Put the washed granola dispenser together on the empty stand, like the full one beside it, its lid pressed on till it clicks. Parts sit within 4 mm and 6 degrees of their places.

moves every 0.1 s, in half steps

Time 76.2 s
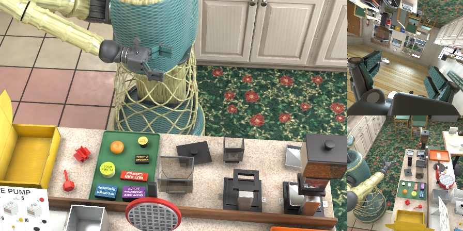C553 R484803539596507473527501596112e327739579

hold
B500500504
B500500515
R502500500 B500500530
B500500544
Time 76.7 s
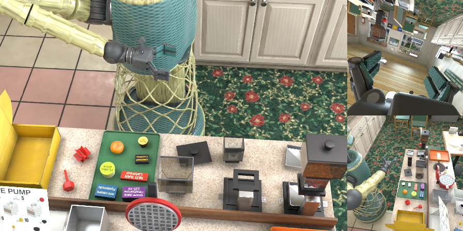C553 R489803540597507478522501597112e330739573

R504500500 B500500556
R504500500 B500500565
B500500571
B500500573
B500500572
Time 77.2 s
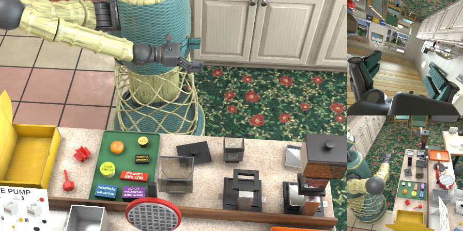C553 R519803552600507504496501600112e354738544

B500500567
B500500560
B500500549
B500500536
B500500521
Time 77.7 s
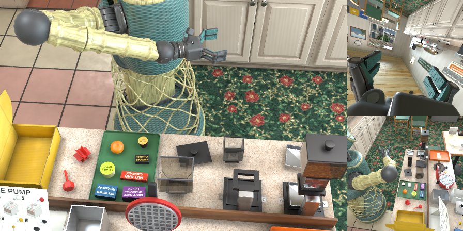C553 R536803564597507523477501597112e378738525

R498500500
R496500500
hold
hold
hold
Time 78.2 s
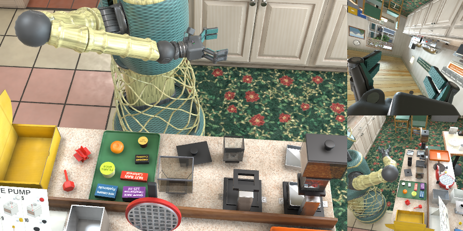C553 R536803565597507523477501597112e380738523

R505508476486502508497
R509518450472506515494
R514524434459506523500
R516528428453506529497
R514528428449504533500
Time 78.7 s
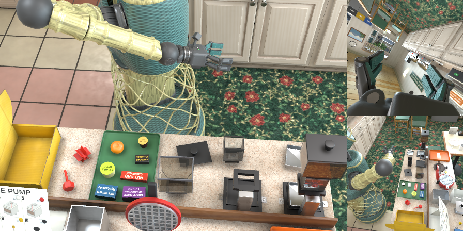C553 R539809550594530514477528593103e382728533

R514526432449502537497
R512524436449498539500
R512524436449496539500
R509524438451492539500
R509522442455490541500e538496495
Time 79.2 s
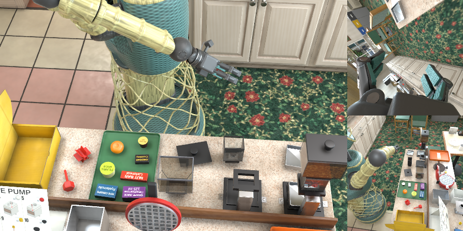C553 R542815533578563497458556571100e393717543

R507524440457488543500e540504485
R507524442459486545500e550504485
R509524444461482545500e560504485
R509524444465480545500
R509526444467480547500
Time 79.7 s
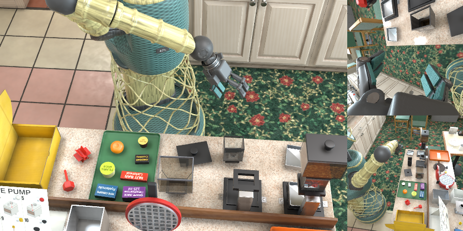C553 R544822517549585481425552541100e406719537

R509528440469480549500
R509530440473478551500
R509534438477476551500e596512496
R510538432479474552500
R510542432483476552500
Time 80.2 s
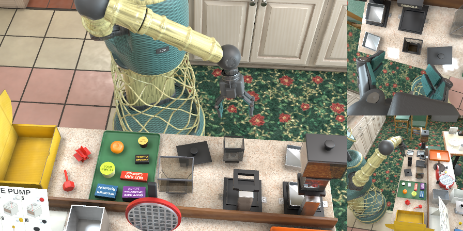C553 R546831500512594467402517512100e429722535

R507546444487482542500
R505544462491488528500
R500526482496494512500
R498510496498498504500
R502502502
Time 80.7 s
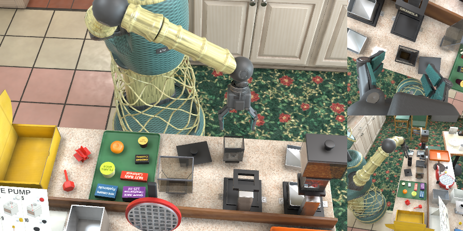C553 R546838493498593463400500504100e442728532

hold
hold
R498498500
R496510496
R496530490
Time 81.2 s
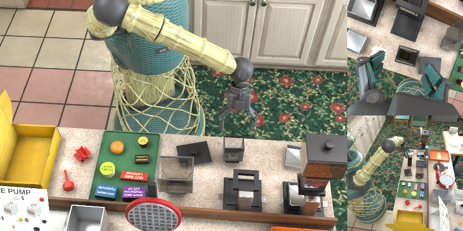C553 R546840493498593463400500504100e442728532

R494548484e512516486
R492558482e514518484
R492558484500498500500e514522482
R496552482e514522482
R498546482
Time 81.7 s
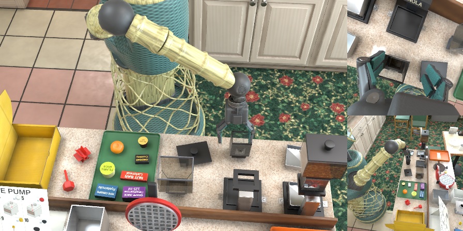C553 R545854488498593463400500503100e446733528

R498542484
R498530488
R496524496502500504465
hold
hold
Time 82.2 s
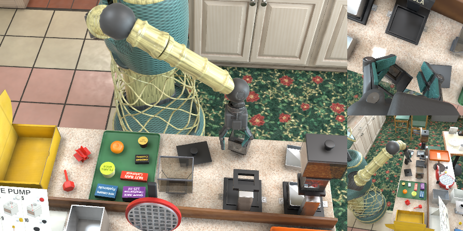C553 R545857485500593463400502503079e447736525

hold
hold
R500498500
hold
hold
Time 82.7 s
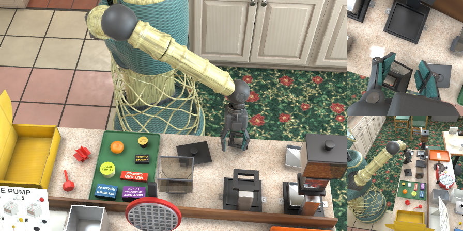C553 R545859485498593463400499503067e448737525

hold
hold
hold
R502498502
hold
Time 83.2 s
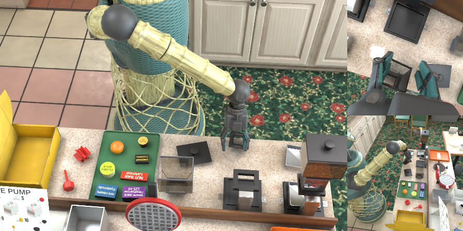C553 R545859486498593463400499503068e448737525

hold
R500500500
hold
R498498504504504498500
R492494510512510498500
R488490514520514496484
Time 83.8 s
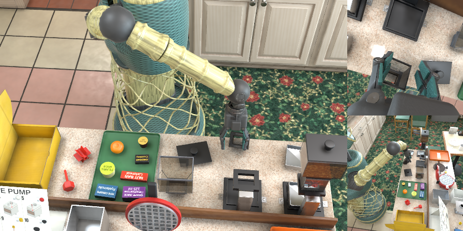C553 R544858487497595469400500508068e446737524

R486492516522514497500
R486496516522514497467
R488496514522514499500
R492496510516510498500
hold
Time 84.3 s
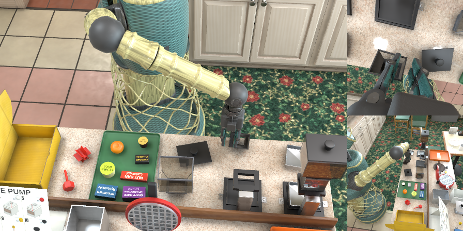C553 R541857490497599486402500519032e438742518

hold
hold
R500500500500500500468
hold
hold
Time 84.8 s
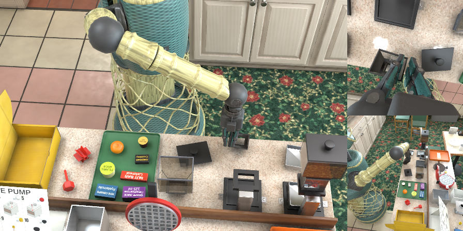C553 R541857490497599486402500519004e438742517

hold
hold
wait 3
R500472500498500500500
R500444494494500502500e493470524
R500420480488498502500e493458534
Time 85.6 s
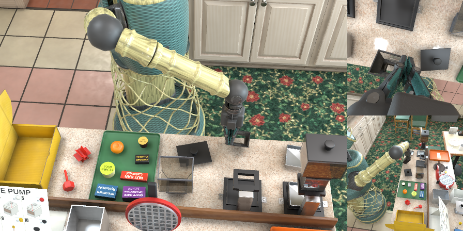C553 R541851490497599484402500519002e437739520

R503408466482496502500e495456538
R503408452478496503500e497456538
R501412442474496503500e503462538
R502416434472496503500e507464536
R502420428470496503500
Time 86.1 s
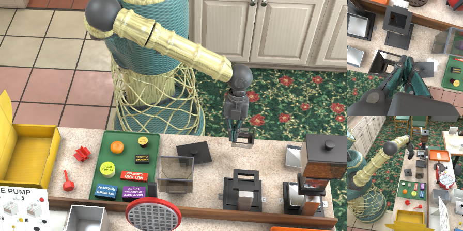C553 R541828476495593464401501515002e437729529

R502426424470496503500
R502430420470496505500
R500436414470496505500
R502446412472496503500e522496515
R502472418478498503500e524504505
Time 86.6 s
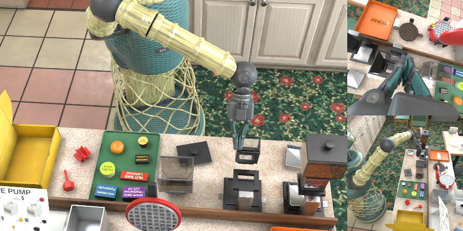C553 R542810454494581441401500511002e440725534

R502498432484498504500e522512495
R501524456488498502500
R500538480492498500500
R500528494
R500512500498500500500
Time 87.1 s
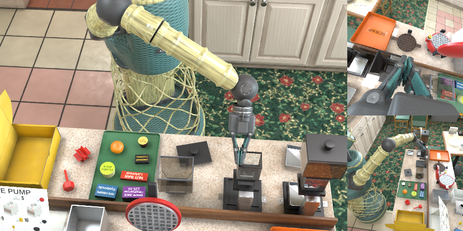C553 R542814443493575434401500510002e445728533

hold
hold
hold
hold
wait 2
R500508498
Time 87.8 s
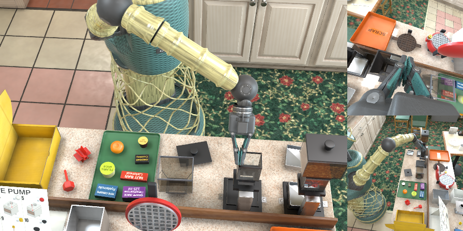C553 R542815443493574433401500510002e445728533

R500520498
R500530498
R500534500
R500536500
R500536500
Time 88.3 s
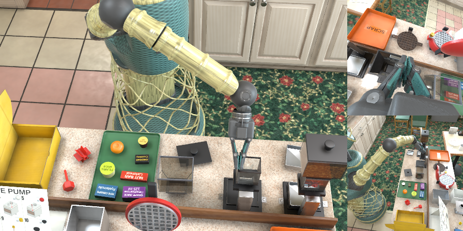C553 R542822443493574433401500510002e447730531

R500524500
hold
hold
R500500500500500500516
R500500500
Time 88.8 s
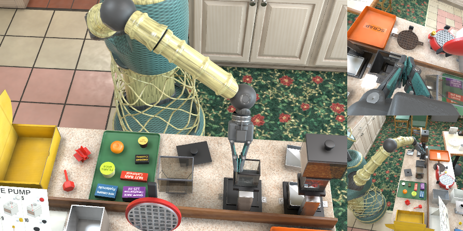C553 R542825443493574433401500510003e448731530

hold
hold
R500484508
R502460518
R495448526
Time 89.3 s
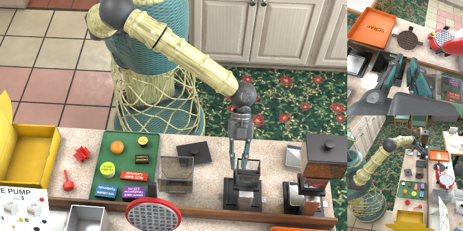C553 R542822445493574433401500510022e446729532

R481458530502498502500e477470523
R457478533504496506500
R427496540506494510500
R407508544508494514500
R399516546508492516500
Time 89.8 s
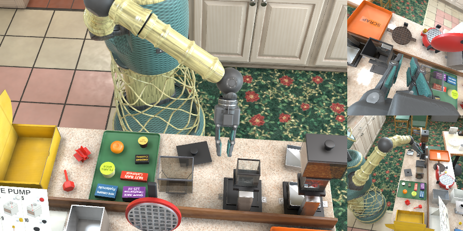C553 R527817454491576435400493506022e433721537

R399524546510492516500
R397526544512492516500e426480514
R397526542512490518500
R397528542512490520500
R397530542514490520500
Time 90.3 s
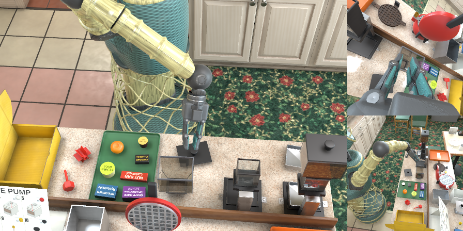C553 R500823466484579441403477495022e413716541

R397530540514488520500
R397530540514488518500
R397532540516488518500
R397532540516488520500e434502514
R397534540516488520500
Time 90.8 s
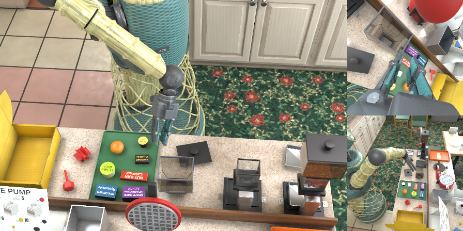C553 R472831477477583449409463480022e393715544

R399534540516488518500
R397534538516488518500
R397536538516488518500
R399536538516488516500
R399538538516488516500
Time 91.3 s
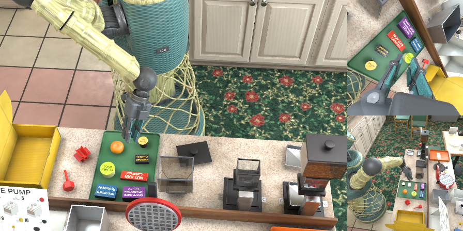C553 R445841487470585457419453464022e373719549

R397538536516490516500
R397540534516490514500
R399540534514490512500
R399544532512490512500
R401546528512492512500
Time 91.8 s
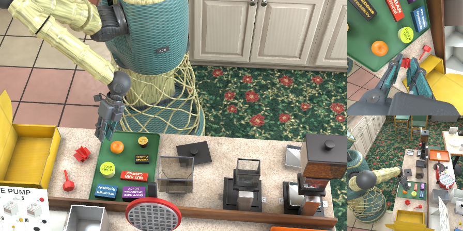C553 R417851496464586464429450450022e353725554

R416546520510494510500
R438544509508496506500
R464532501504498504500
R486514500
R498502500
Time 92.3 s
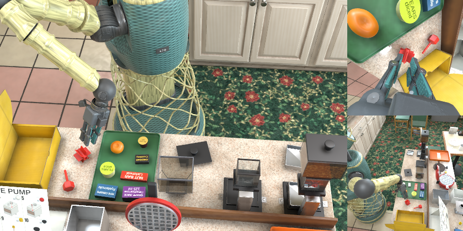C553 R403861499461587468434450445022e344730556

hold
hold
hold
hold
R502500500
R502500498
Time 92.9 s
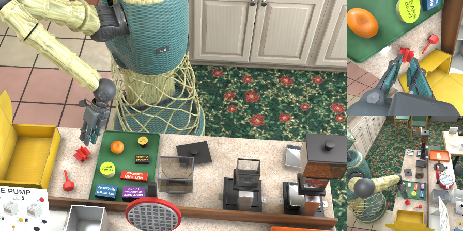C553 R403861499461586468434450445022e344730555

hold
hold
hold
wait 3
R488520494
R476540485
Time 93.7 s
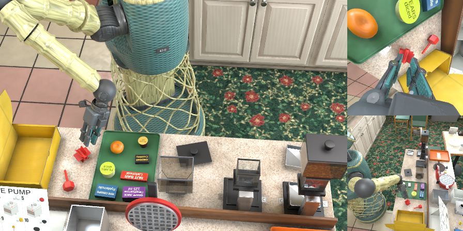C553 R402862498461586468434450445022e344731554

R474548481502500500500
R478542483
R490524494
R498506500
hold
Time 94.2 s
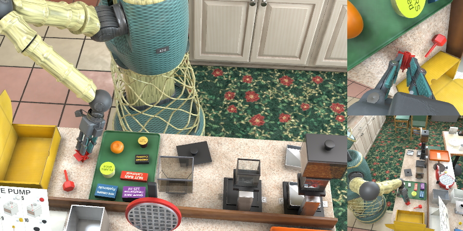C553 R398871495461587469434450444022e343736549

R500498500500500500478
hold
R502500500
hold
hold
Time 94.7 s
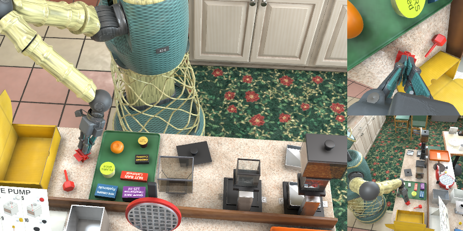C553 R398871495461587469434450444003e343736549

hold
R504472500e492492520
R512442496498502498500
R534422491498506494500
R558420481500508494500
